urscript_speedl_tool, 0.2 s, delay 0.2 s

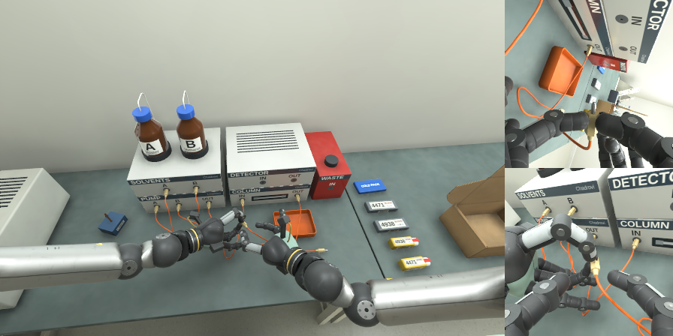R 1 604 308, -61 41 68, 79 25 56, 36, tips 0 -28 145, 23 102 129, 0 26 146, -23 102 129. L -29 639 350, 76 39 52, 28 -92 28, 5, tips 0 15 129, 23 -78 145, 0 -8 131, -23 -77 145. Base. Camera 798, 0 75 66, 100 0 0

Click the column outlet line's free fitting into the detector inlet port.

speedl(in_tool([0.000, 0.002, 0.001, 0.00, 0.00, 0.00]), a=5) # right
rq_move(182) # right
set_thumb([0.000, 0.000, 0.000]) # right
set_index([0.000, 0.000, 0.000]) # right
set_middle([0.000, 0.000, 0.000]) # right
set_ring([0.000, 0.000, 0.000]) # right
speedl(in_tool([0.002, 0.004, 0.001, -0.05, 0.00, 0.05]), a=5) # left
rq_move(255) # left
set_thumb([0.000, 0.000, 0.000]) # left
set_index([0.000, 0.000, 0.000]) # left
set_middle([0.000, 0.000, 0.000]) # left
set_ring([0.000, 0.000, 0.000]) # left
set_base([0.000, 0.000, 0.00])
